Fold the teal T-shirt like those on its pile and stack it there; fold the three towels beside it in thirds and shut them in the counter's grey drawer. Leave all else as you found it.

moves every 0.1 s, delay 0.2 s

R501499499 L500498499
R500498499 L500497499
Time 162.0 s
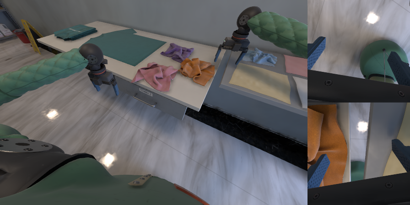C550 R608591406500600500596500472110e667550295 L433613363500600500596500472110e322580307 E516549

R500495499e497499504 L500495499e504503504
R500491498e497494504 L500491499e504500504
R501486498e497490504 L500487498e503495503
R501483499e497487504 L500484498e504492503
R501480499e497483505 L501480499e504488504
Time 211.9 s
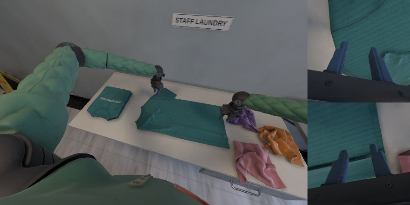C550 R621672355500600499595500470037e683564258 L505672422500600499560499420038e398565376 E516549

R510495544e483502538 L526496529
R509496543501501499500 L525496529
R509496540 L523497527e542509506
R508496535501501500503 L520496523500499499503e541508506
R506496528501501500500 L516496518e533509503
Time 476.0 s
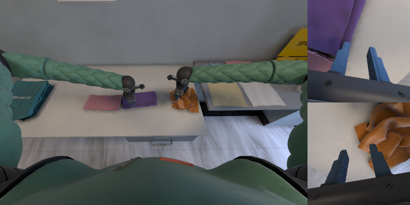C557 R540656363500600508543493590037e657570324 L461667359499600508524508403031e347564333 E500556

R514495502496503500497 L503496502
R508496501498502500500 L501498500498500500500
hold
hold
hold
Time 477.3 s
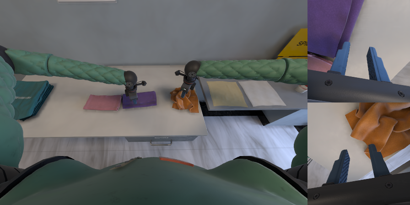C557 R549653365500600500550500586034e662567318 L464666361500600500525500403031e350563335 E500556

R501498501500498500500 L505498498500498500500
R504498504500495500500 L511497497500496500500
R507499508500492500500 L518497496500495500500
R509499510500489500500 L523496495500493500500
R511499512500487500500 L529496494500491500500e524506518
R512499514500485500500 L533496493500490500500e529507520
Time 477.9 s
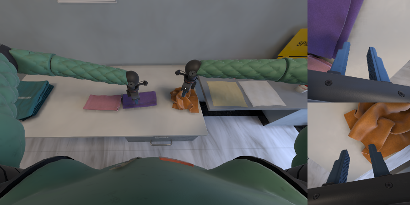C557 R551653367500600500545500589034e663566318 L468665360500600500530500404031e353564338 E500556

R514500516500483500500 L537496493500489500500e532509521
R514500518500481500500 L539496493500487499503e534511520
R514500517500481500500 L540497493501487499500
R514499517500481499500 L539497493501487500500
R514500517500481499500 L538497494500488500500
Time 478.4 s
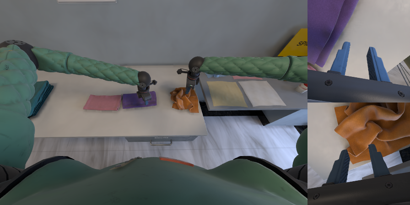C557 R557654375500600500519500598034e664564316 L485664357500600500547500412031e366568347 E500556

R513500517501481500500 L539497494500488499500
R512501516501482500500e497497504 L537498495500487499500e536511514
R512501515500482500500 L539498496500487499500e538510514
R512501515500481500500 L538498497500487500500
R512502515500481500500 L537499497500488500500
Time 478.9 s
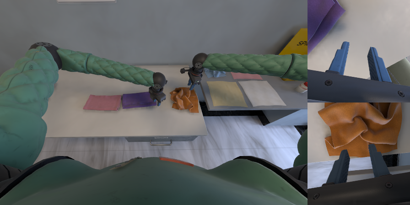C557 R564655384500600500485500599034e664563315 L505663354500600500565500424034e384574355 E500556

R512501515500481499500 L536499498500488500500
R510501514500482499500 L536499499500488499500
R511502514501481500500 L536500499501488499500e537511507
R511503514501481500500 L535500498501488500500e537508507
R512505515500481500500 L536501498500488500500
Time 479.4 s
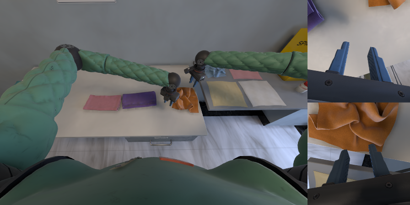C557 R570656392500600499453501588034e663562316 L524663354500600500581500441034e402579360 E500556

R510505514500482500500e493500509 L536502498500488500500
R510506514500482500500 L535502499500488499500
R510506513501481500500 L534502499501488499500
R509507512500481500500 L533503499501488500500
R509507511500481500500 L532503498500488500500e535510499
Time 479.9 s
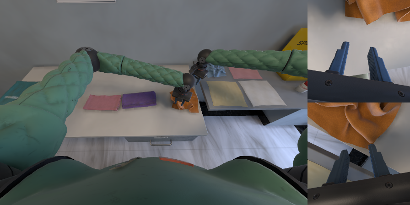C557 R576659400500600499427500568034e662561318 L542664354500600500591500459034e419584362 E500556

R508507510501481500500 L531503498500488499500
R507508509501482500500 L528504499501489499500
R506511507500482499500 L530507499501489500500
R506513507500482499500 L532509500500490500500
R506518506500482500500 L534513500500491500500e537515493
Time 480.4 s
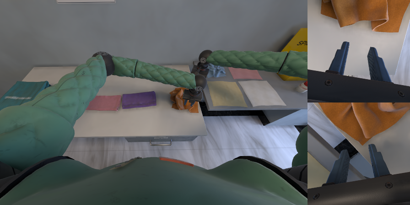C557 R581664406500600500408500540034e661563319 L559667353500600500598500480034e435590362 E500556

R507521506501484500500 L532516501500492499500e536513493
R505520504501486500500 L527516502501494499500
R503517502500488500500 L520515502501495499500
R500514500500490500500 L514512501500496500500
R499510500500493500500e491506509 L509509501500497500500
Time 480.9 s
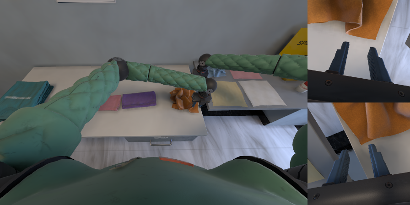C557 R584674410500600500401500511034e658566320 L575674354500600500600500495034e451595359 E500556

R499505499e493504507 L504504501
hold
hold
hold
hold
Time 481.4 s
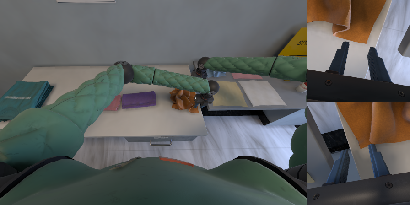C557 R584679410500600499400500501034e657568322 L580679355500600500600500499034e456598357 E500556

hold
R500500499 L499500499
R501504499 L500503499
R502508499 L500506500
R502510499501499500500 L500508500
R503513499 L500510500
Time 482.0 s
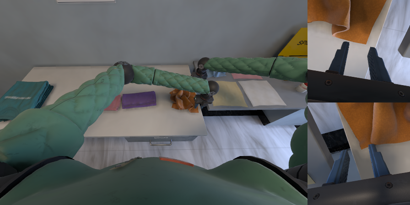C557 R585681410500600499400500501034e657568322 L580680355500600500600500499034e456599357 E500556

R502515499 L500511500500499499500
R501515499 L500511501
R498514499 L499511502
R495512499 L499512502
R491509499 L498512501e507506496
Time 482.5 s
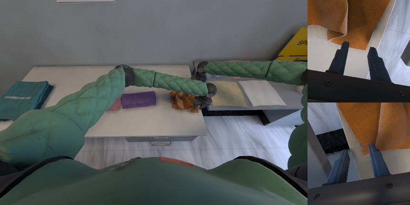C557 R586688410500600500400500500034e656572322 L580686356500600500600500500034e457602355 E500556

R488504499 L498509500
R486501499 L498505500
R488499499 L499503500
R491498499
R495498498
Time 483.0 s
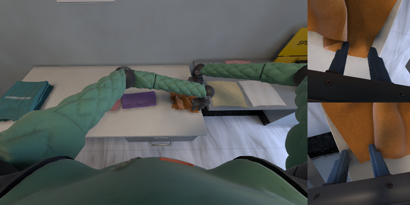C557 R581693410500600500400500500034e653575324 L580692357501600500600499500034e457604354 E500556

R497498498
R499498499
hold
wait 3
R498497499 L498498499
hold
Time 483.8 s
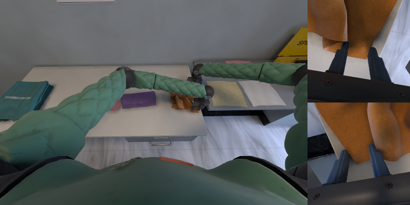C557 R580693410500600500400500500034e652575325 L580692357501600500600499500034e457605354 E500556

L499498499
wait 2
R500500499 L499500498
R499503499 L499504498
R499506499 L499507498
R498506499 L499507499
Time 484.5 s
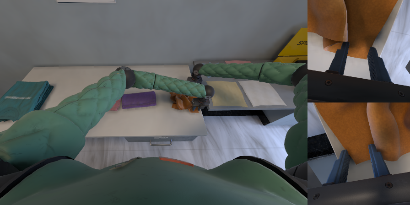C557 R580692410500600500400500500034e652575325 L580692357501600500600499500034e457605354 E500556

R498505499500500499493 L499505499500500500496
R498504498 L498504499
R497503498500500500490 L497503499500500500490
R498502498 L496502500
R498502499500500500497 L496501500500500500497
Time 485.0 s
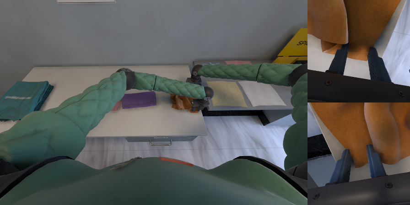C557 R579695411500600500400500500027e651577327 L580695358500600500600500500031e458606354 E500556

R497502499 L495501500
R496501499500500499495 L495502500500500500495
R496501498 L495501500
R496501498500500500495 L496501499500500500496
R497500498 L495501499
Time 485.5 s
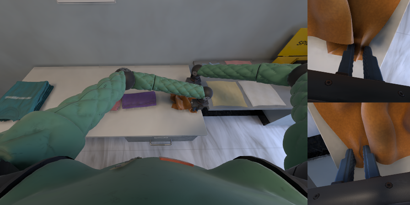C557 R578695411500600500400500500016e650577327 L579695358500600500600500500016e456606354 E500556

R497501498500500500497 L496501499501500500497
R496501498 L495501499
R496500498500500500497 L495501499500500500497
R496500498
L496501500
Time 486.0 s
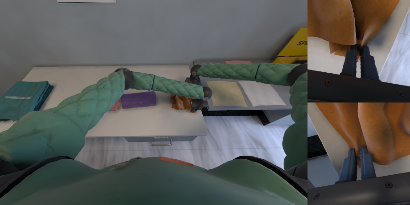C557 R577694411501600501400501500008e650577327 L578695357500600501600500499008e455606354 E500556

R498501498
hold
R499501498500500500490 L498501500500499500490
hold
hold
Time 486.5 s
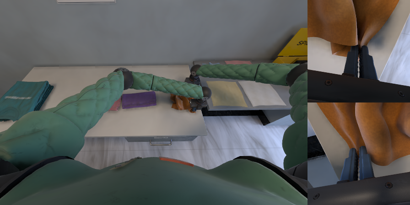C557 R576694411500600501400500500005e650577327 L577695357501600500600499499005e454606354 E500556

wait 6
R498494499499501500500 L498495500501501500500
R497487499499502500500 L497488500501502501500
R497479500500503500500 L495480500500502501500
R498472500500503500500 L493472499500503500500
R498466501500504500500 L490466498500504500500e493483508
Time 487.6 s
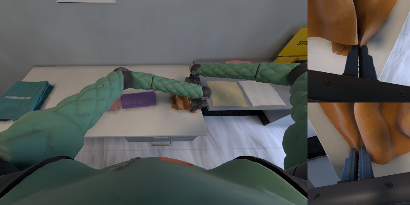C557 R576692411500600500400500501004e650576327 L576693357500600500600500499004e454605354 E500556

R498460502499505500500 L488460499500505501500e492480509
R498458503499508500500 L485458501500508501500e490477510
R500456504499512500500 L482457503500512500500e486476510
R501458505500514500500 L480458505500514500500e483474510
R503459506500514500500 L477459508499514501500e481474509
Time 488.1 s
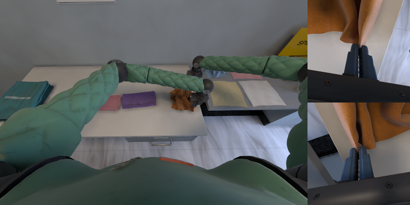C557 R575675412500600500400500510004e653569325 L571676358500600501600500490004e448596359 E500556

R503460505500514500500 L475460510500514501500
R503460506500514500500e499486503 L474461512500514500500
R503462505500514499500 L474461513500514500500
R502461506500514499500 L474462514499514500500
R502463505500515500500 L473463515499515501500
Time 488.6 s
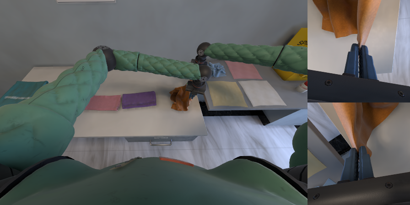C557 R577655415499600500406499534004e657561323 L560655362500600501594500467004e435581364 E500556

R502464505500516500500 L474465517500516501500
R502466504500517500500e496489505 L475465519500517500500e480476502
R501466503499517500500 L475467522500517500500
R500466503500517500500 L475467525500518500500
R500469502500517499500 L475469526500517501500
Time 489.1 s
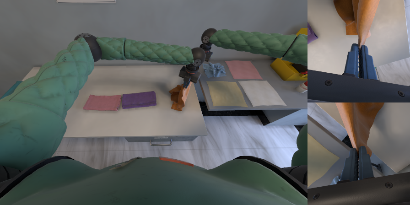C557 R579638418500600500418500558004e658554322 L548637371500600500582500443004e422569365 E500556

R500469503500517499500 L476469528500517501500
R501469503500517500500 L477469529500517500500
R501470503500516500500e494491506 L478470530500517500500e493495499
R500470503500517500500e493490507 L479470531500517500500e492485499
R499470504500517500500e492491509 L481471531500517500500e494482500
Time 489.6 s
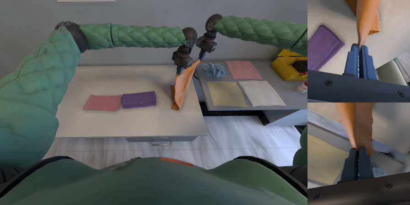C557 R580622420500600500439500579004e659549322 L536622385500600500561500421004e411558365 E500556

R499469505500517500500e491491509 L483468532501516500500e498481499
R499469506500516500500 L485470531501515500500e501488501
R498468507500515499500e492496508 L485469533501515500500e504487501
R496471507500514499500e488493512 L486471534500515500500
R495471508500515499500 L487470536500515500500
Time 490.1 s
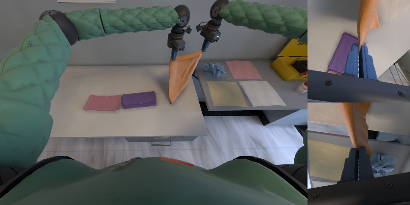C557 R580607423499600500465500594004e658542322 L527607402500600500536500407004e406549364 E500556

R495472508500514500500 L489472534500514501500
R495475507500513500500 L490474531501513501500
R495478506500511500500 L493479526501511500500
R496481505500510500500 L495482523501509500500
R496486504500507500500 L496486518500507500500e516497503
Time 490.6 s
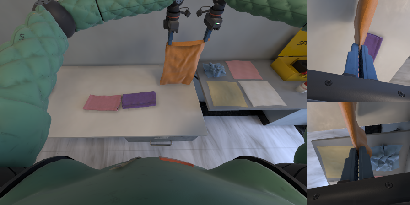C557 R579593427500600500489500599004e655537325 L521593420499600500511500401004e407542364 E500556

R497489503500506499500 L497488513500506500500e516495503
R497493501 L498493507e512500502
hold
L499498499501501500500
hold
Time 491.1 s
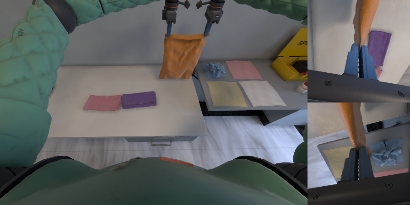C557 R577588430500600499501501600004e653534327 L520587429500600500500500400004e410539364 E500556

hold
hold
R499498499
hold
hold
